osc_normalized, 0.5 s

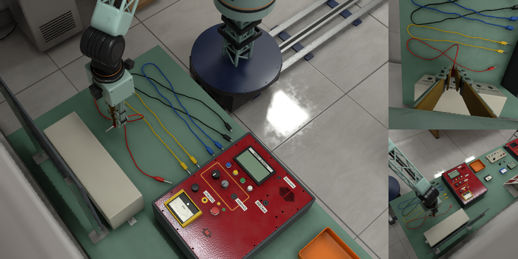R 888 346 137, 3 1 -100, -3 100 0, 12. Base. Camera 1180 1069 1356, -32 -39 -87, -78 63 1

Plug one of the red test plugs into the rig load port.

[0.128, -0.206, -0.432, -0.006, 0.003, -0.022, 1.00, 0.000, 0.000, 0.000]
